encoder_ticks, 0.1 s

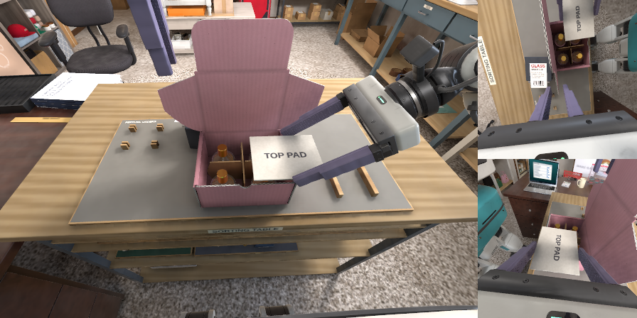R joints 39 54 -22 118 -71 82 -38, 389 -123 132, 1 79 -62, 100 -2 0, 107. L joints 125 20 -101 70 -58 100 -40, 496 100 259, 0 -5 -100, -100 1 0, 30. Torso joints 279. Base. Head -3 50. Camera 147 -4 414, 64 -4 -77, -6 -100 0
2494,2661,1796,3394,1241,2982,1612,107,3469,2270,901,2839,1392,3190,1595,30,279,0,0,2048,2011,2620

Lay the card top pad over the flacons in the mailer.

2560,2558,1723,3372,1155,2975,1675,104,3468,2271,901,2841,1392,3189,1595,30,280,0,0,2048,2012,2620
